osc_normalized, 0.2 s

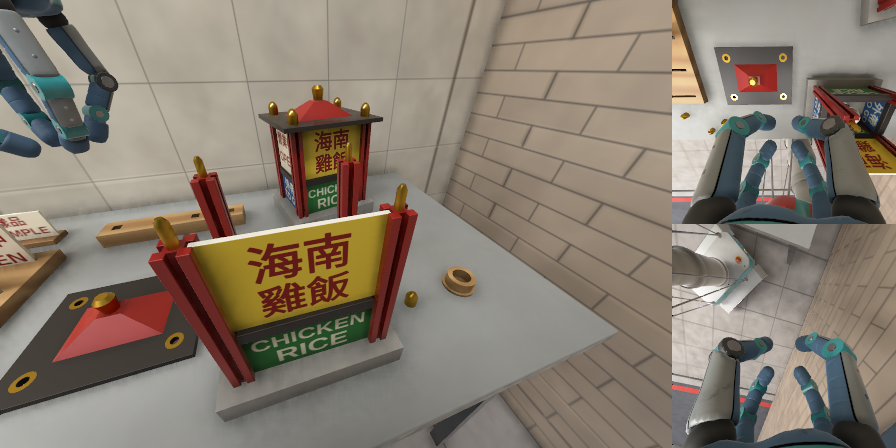R 272 -399 323, 0 0 -100, 8 -100 0, 37, tips 0 -25 123, 25 0 124, 0 25 123, -25 0 123. L 290 293 263, 0 -1 -100, 98 -22 0, 28, tips 0 21 123, 21 0 123, 0 -21 123, -21 0 123. Base. Head 15 35. Camera 162 23 309, 79 21 -57, 26 -97 0

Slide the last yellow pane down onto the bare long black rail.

[0.000, 0.000, 0.000, 0.000, 0.000, 0.000, 0.42, 0.000, 0.000, 0.000, 0.000, 0.000, 0.000, 0.000, 0.000, 0.000, 0.000, 0.000, 0.000, 0.019, 0.284, -0.001, 0.000, 0.000, 0.000, 0.56, 0.000, 0.000, 0.000, 0.000, 0.000, 0.000, 0.000, 0.000, 0.000, 0.000, 0.000, 0.000, 0.000, 0.000, 0.000, 0.000, 0.000]
